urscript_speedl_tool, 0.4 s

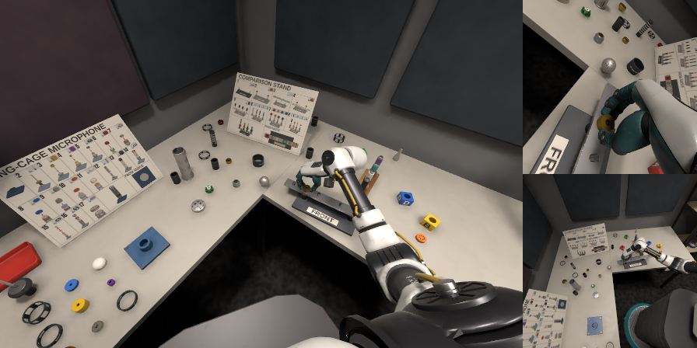R 171 651 512, 0 100 -1, -82 1 58, 20, tips 14 29 124, 24 64 125, 6 64 125, -10 41 57, -21 41 52. Base. Head -18 48. Camera 736, 0 75 66, 100 0 0

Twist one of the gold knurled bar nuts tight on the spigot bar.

speedl(in_tool([0.001, 0.001, -0.001, 0.00, 0.01, 1.89]), a=5)
rq_move(241)
set_thumb([0.000, 0.000, 0.000])
set_index([0.000, 0.000, 0.000])
set_middle([0.000, -0.003, -0.002])
set_ring([-0.002, 0.005, -0.004])
set_little([0.000, 0.000, 0.000])
set_base([0.000, 0.000, 0.000])
set_head([0.00, 0.00])
